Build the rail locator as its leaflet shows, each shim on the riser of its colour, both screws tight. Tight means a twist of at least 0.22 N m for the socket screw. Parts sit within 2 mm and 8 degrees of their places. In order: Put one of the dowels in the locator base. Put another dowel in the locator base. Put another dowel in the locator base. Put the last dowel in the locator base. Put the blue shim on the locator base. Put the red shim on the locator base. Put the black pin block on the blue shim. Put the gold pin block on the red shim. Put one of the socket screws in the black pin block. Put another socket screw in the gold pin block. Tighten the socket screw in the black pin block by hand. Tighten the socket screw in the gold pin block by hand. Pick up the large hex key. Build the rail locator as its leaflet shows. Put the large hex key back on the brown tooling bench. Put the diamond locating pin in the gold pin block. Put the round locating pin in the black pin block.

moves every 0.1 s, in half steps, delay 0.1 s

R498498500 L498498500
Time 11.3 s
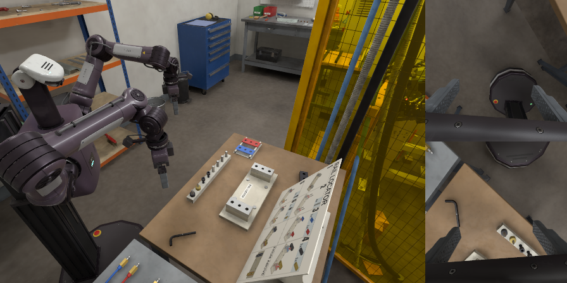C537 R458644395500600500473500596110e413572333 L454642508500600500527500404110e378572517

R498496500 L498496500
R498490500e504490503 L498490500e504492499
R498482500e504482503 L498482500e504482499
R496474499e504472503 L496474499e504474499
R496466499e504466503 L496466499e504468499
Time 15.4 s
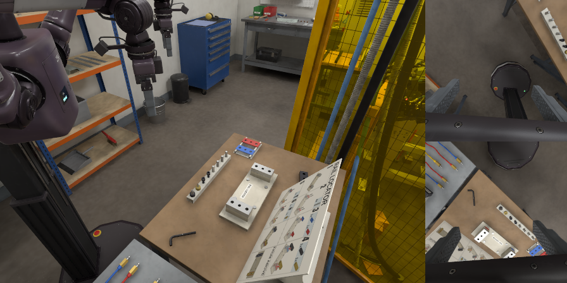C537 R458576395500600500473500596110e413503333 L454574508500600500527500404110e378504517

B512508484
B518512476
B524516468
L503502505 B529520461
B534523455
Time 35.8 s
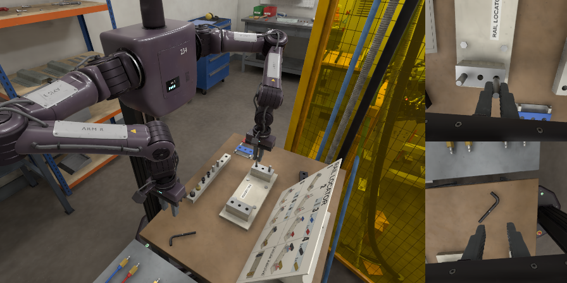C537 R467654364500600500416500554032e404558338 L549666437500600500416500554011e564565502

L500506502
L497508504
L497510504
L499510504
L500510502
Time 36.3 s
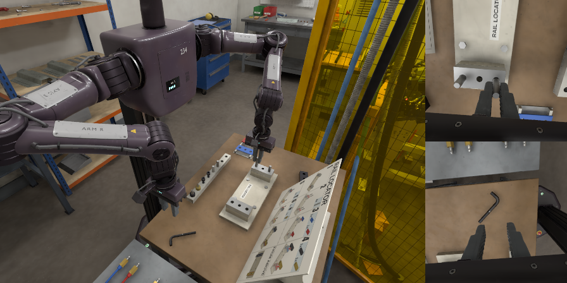C537 R467654364500600500416500554032e404558338 L549668437500600500416500554011e564566502

L500510502e500498490
L500510502
L500508502
L499510504
L499510504
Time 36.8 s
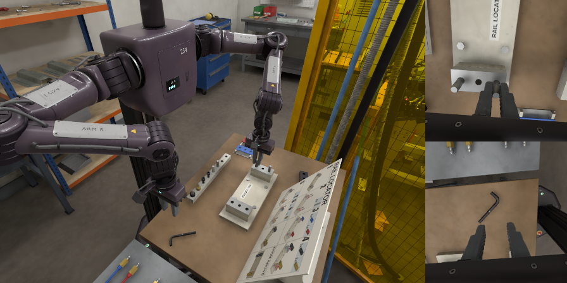C537 R467654364500600501416500554032e404558338 L549672437500600500416500554011e564567501

L500510502
L500508502
hold
hold
L500498502
hold
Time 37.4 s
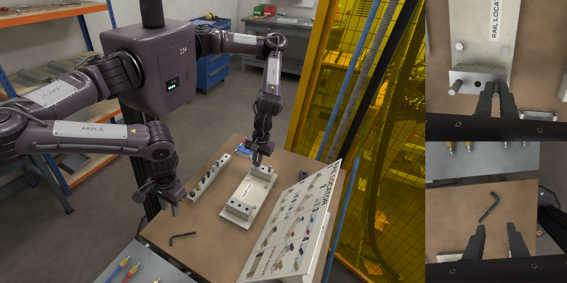C537 R466654365500600500416500554032e404558337 L549673437500600500416500554011e564567500

hold
hold
L500500502500500500518
hold
hold
hold
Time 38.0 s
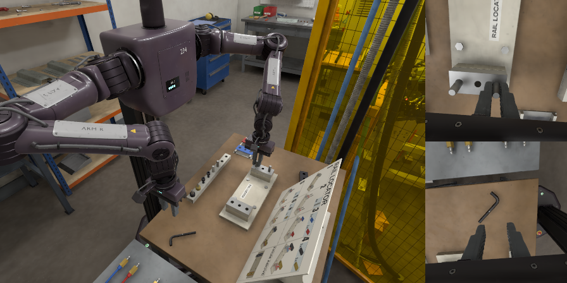C537 R467654364500600500416500554032e404558338 L549673437500600500416500554019e564567500

hold
hold
hold
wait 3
L500492502
L499476504
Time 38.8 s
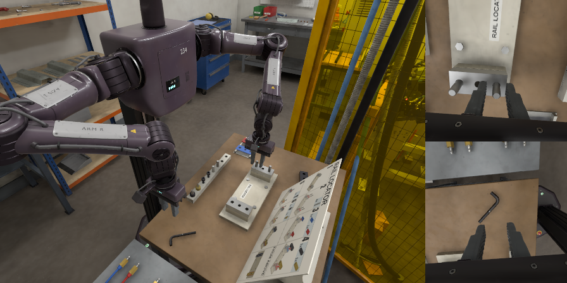C537 R467654364500600500416500554032e404558338 L549673437500600500416500554029e564567500

L495460505
L487450505
L469456510
L437482520
L414506523e500508488
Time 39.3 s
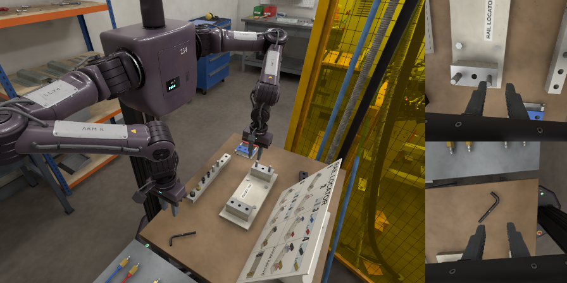C537 R467654364500600500416500554032e404558338 L544663439500600500416500554029e564563503

L407520526
L409522527
L407524528
L411522525
L420520523e492530460
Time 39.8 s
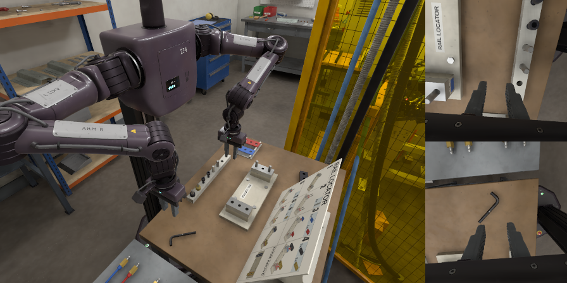C537 R467654364500600501416500554032e404558337 L516669446500600500416500554029e563571495

L435520520e491526464
L463524513e492522478
L484522507
L497512505
hold
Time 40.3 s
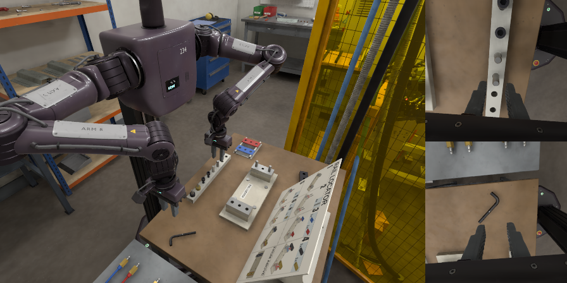C537 R466654364500600501416500554032e404557337 L507674449500600500416500554029e561576489

L500500502
hold
hold
L500516500
L500532500
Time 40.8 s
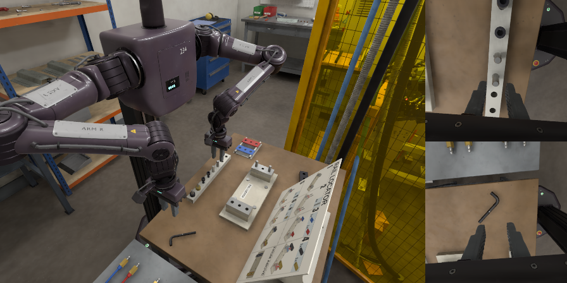C537 R466654364500600501416500554032e404558337 L507676449500600500416500554029e561577489

L500534502
L500530502
L500518502
hold
hold
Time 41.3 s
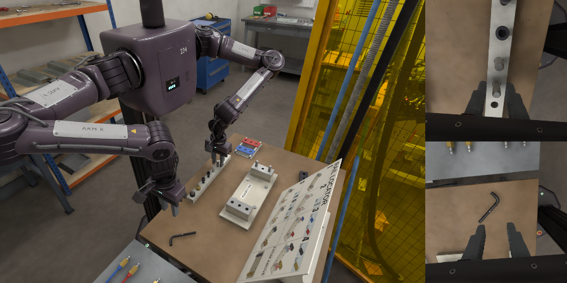C537 R467654364500600500416500554032e404557337 L507682448500600500416500554029e560581489

hold
L499498504498498500472
hold
hold
L500500502
hold
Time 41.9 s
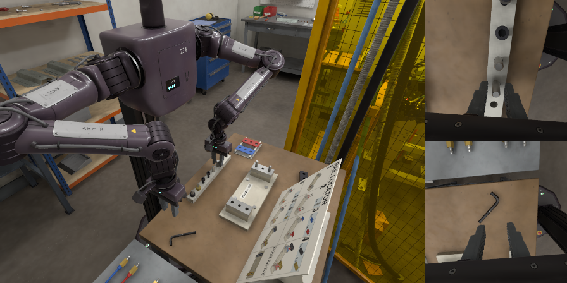C537 R467654364500600500416500554032e404557337 L507682449500600500415500553012e560581490

hold
L500488502
L500468502
L501450496
L505436487e507458487
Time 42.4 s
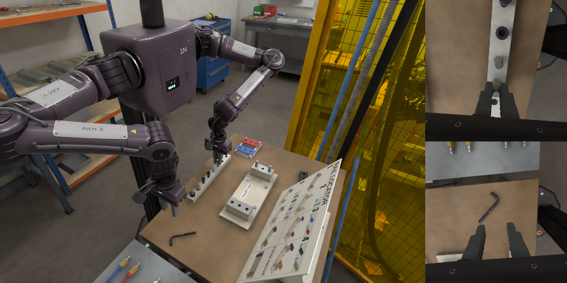C537 R467654364500600501416500554032e404558337 L507679448500600499415500553011e561579490

L513438464
L525452436e498450459
L531470416e491448443
L535484407
L535492405
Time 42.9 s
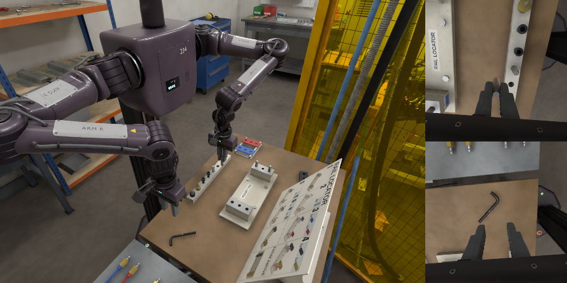C537 R467654364500600500416500554032e404558337 L512665435500600500415500553011e561567481

L535494407
L535494407
L535494405
L537496406
L535496405e460492435
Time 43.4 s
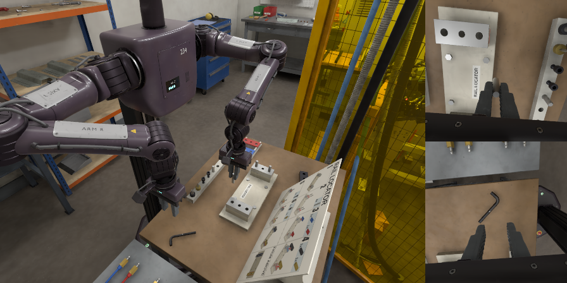C537 R467654364500600500416500554032e404558337 L522664408500600500415500553011e555566467

L535494409e456494436
L533494417
L522504439
L513516468
L506518491
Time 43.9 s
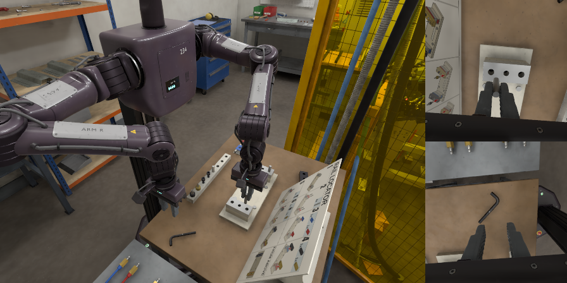C537 R466654364500600501416500554032e404558337 L530664384500600500415500553011e543566451

hold
L501500504
hold
hold
hold
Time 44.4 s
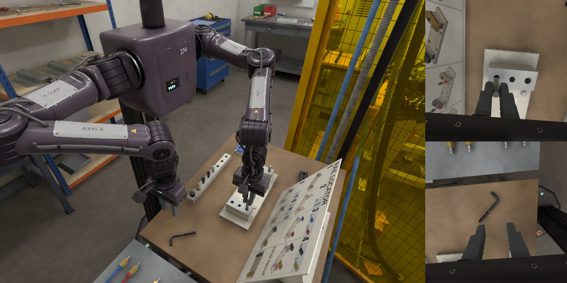C537 R467654365500600500416500554032e404557337 L531666382500600499415500553011e542567450

hold
L497502504
L497508504500502500500
L499510504
L499510504500500500500
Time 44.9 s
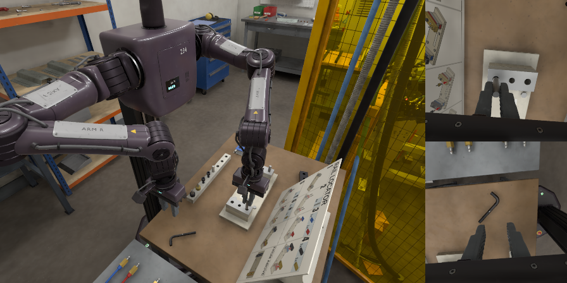C537 R467654364500600500416500554032e404558337 L531667382500600500416500554011e541568449

L497508504
L497508504
L499508504
L499510504
L499510504
